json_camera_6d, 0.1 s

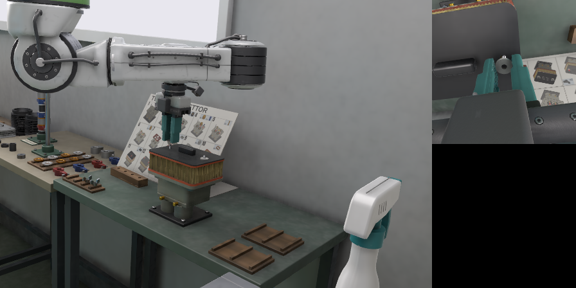R -129 -19 1257, -9 97 24, -78 -22 59, 21. Base. Camera 1306, 8 -97 -24
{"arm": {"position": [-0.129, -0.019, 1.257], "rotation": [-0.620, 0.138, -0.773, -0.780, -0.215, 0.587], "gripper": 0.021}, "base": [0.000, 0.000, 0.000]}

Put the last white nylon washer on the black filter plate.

{"arm": {"position": [-0.128, -0.015, 1.258], "rotation": [-0.622, 0.141, -0.771, -0.779, -0.215, 0.589], "gripper": 0.011}, "base": [0.000, 0.000, 0.000]}
